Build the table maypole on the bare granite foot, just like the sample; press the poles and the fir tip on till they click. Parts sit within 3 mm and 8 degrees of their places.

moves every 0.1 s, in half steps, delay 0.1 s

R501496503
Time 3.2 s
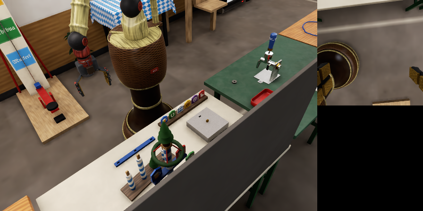C544 R397688480500600499418499443132e424543547

B502500500
B509502500
B518503500
R504498499 B526504500
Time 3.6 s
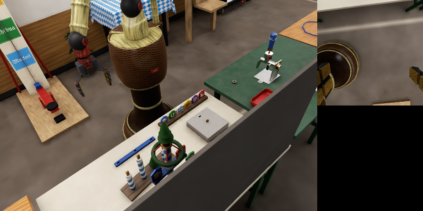C544 R400688477500600499418499443132e427543544

B532506500
B536507500
B538507500
B539507500
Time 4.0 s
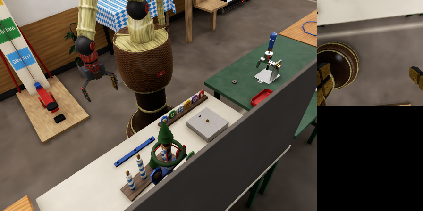C544 R411688466500600499418499443132e437543533

B537506500
B532506500
B526505500
B519503500
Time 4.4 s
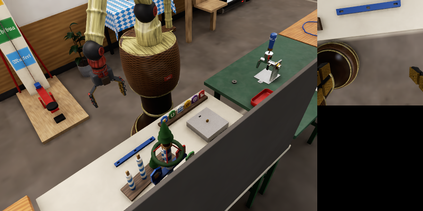C544 R421688456500600500418499443132e447543523

B510501500
hold
hold
hold
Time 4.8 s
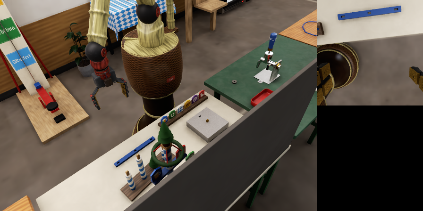C544 R422688454500600499417499443132e449543521

hold
R504498501500500500460
R511500506500500500460
R519504513500502500460
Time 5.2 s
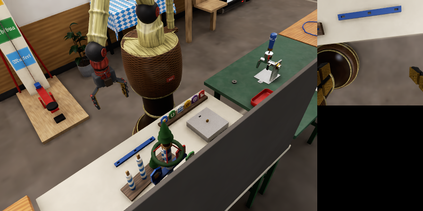C544 R423688454500600500417500444132e449543521

R537512521500508500500
R554518527500514500500
R564520530500522500460
R564520530500530500460
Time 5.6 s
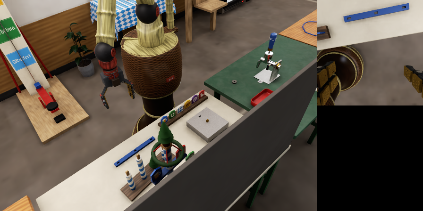C544 R434692459499600500412499453109e454542522

R559520530498534499460
R556518529498536499460
R554516527501536498460
R553516524501536498460
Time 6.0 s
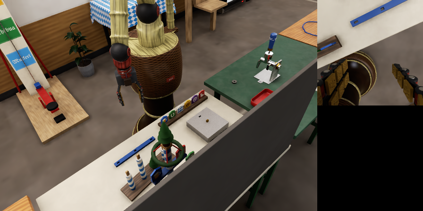C544 R447697464499600499402499478073e459542522

R554518527501536498460
R556518527500536500464
R554516527500536500500
R554516527499536497500
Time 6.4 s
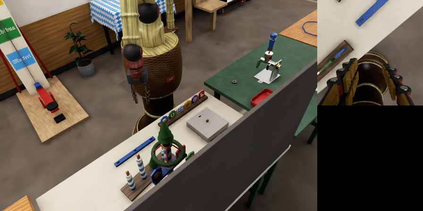C544 R459702469499600500400499506036e465543522

R555514525499536497500
R554514527501536498500
R555516525500536500500
R555516525500538500500
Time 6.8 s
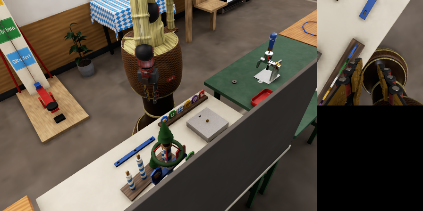C544 R472707475499600500407499536027e471544521

R556514527501538498500
R557514525499536497500
R555514525499536497500
R555516525501536498500
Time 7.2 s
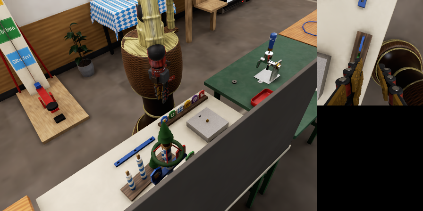C544 R483710479499600500418500558027e477546521

R561516527500534500500
R565518528500532500500
R561516527499524497500
R551514523499514497500
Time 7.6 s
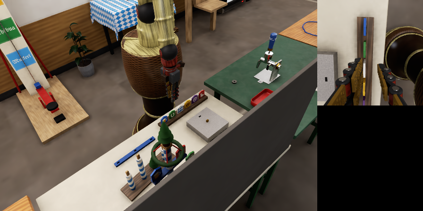C544 R497714484499600500434499575027e486548520

R537508516
R522504509
hold
R499498502501500498500
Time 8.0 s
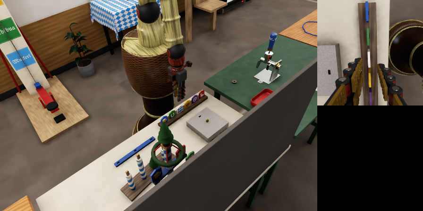C544 R503716487499600499436500577027e490549521

hold
hold
hold
hold
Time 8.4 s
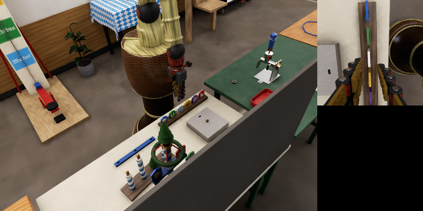C544 R503716487500600500436500577027e490549520

R499494502
hold
hold
hold
R500506500
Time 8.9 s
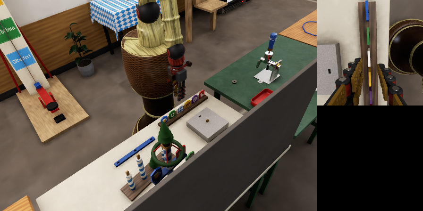C544 R503716487500600500436500577027e490549521

R502516501
R501534503
R501550503
R501558503
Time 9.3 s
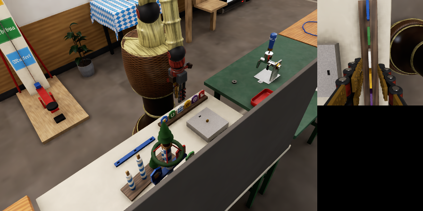C544 R503723487500600500436500577027e492555515

R501556503
R499548504
R497536501
R497528501
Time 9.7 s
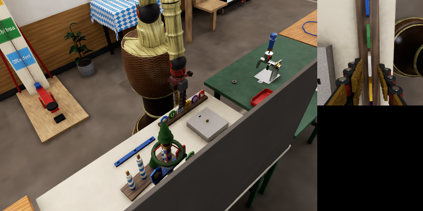C544 R504734487500600500436500577027e496564508

R497524503
R500520500
R500514500
R499506502
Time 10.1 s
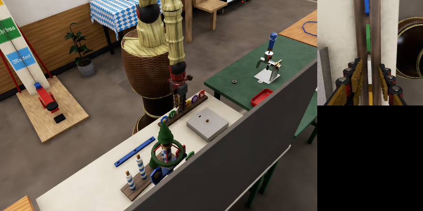C544 R504739487500600500436500577027e497568505

hold
hold
R497496501500500500472
hold
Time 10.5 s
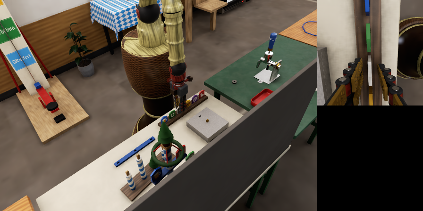C544 R504740487500600500436500577027e497568505

hold
R499498502
hold
hold
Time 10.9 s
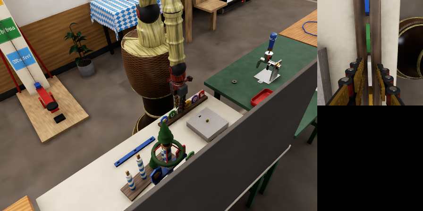C544 R504740487500600500436500577014e497568505

hold
hold
hold
hold
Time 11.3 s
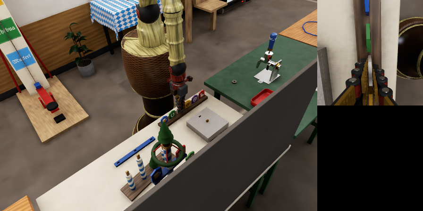C544 R504740487500600500436500577005e497568505

hold
hold
hold
hold
R499488502
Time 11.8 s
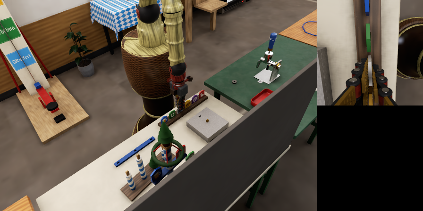C544 R504740487500600500436500577005e497568505

R499478502
R501470498
R503464492
R516460478
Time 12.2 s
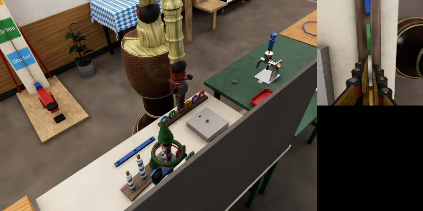C544 R504734486500600500436500577005e496564508

R532458462
R549464449
R562472441500502500500
R559484448
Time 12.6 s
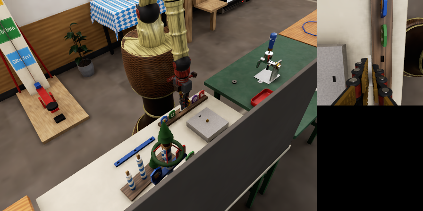C544 R512728478499600500436500577005e499560509

R549492461
R532496475
R517496487
R508498494
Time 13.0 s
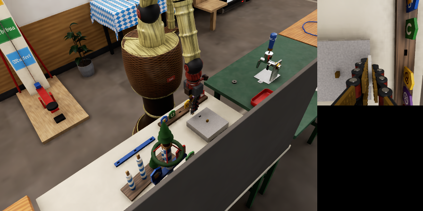C544 R522726469499600500436499577005e503562508

hold
hold
R497496501
hold
hold
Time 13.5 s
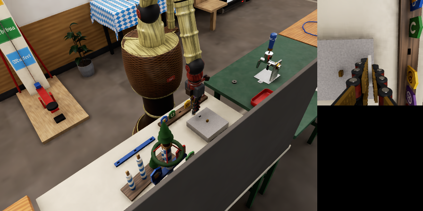C544 R522726469500600500436500577005e503562508

R508498503
R518500504
R528504505500502500500
R534506507
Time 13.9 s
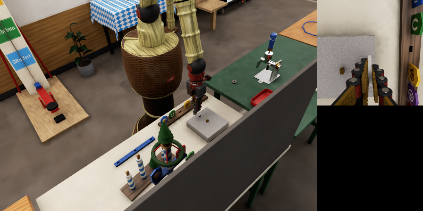C544 R526727469500600500437500578005e505563508

R527510507
R513510504499502497500
R503510503
R497510501
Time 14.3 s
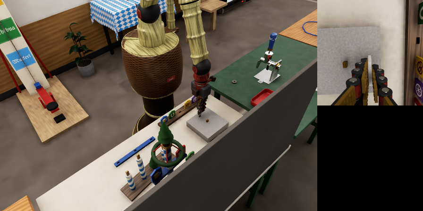C544 R530730470500600499438501578005e508565508

R496512501500500500500
R497510501
R499508502
R497506501
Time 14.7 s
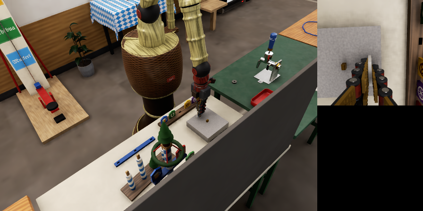C544 R530733470500600500438500578005e509568506

R497504501
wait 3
R497496501500500500518
hold
hold
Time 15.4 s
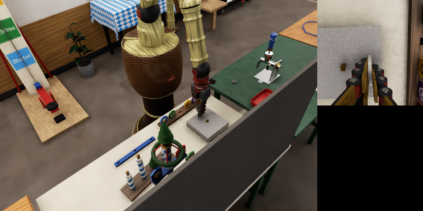C544 R530733470500600499438500578005e509568506

hold
hold
hold
hold
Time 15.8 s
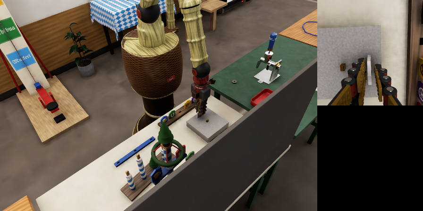C544 R530733470500600499438500578023e509568506

hold
hold
hold
hold
